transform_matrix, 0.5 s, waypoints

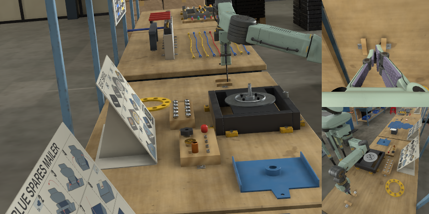R 572 -518 107, 0 -8 -100, 4 100 -8, 4. Base. Camera 797 1758 614, 4 -96 -29, -100 -1 -9
matrix: -0.999 0.038 -0.004 0.572 0.039 0.996 -0.079 -0.518 0.001 -0.079 -0.997 0.107; gripper: 0.004
base: 0.000 0.000 0.000

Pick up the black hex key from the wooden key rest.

matrix: -0.999 0.039 0.000 0.572 0.039 0.999 0.007 -0.509 0.000 0.007 -1.000 0.132; gripper: 0.000
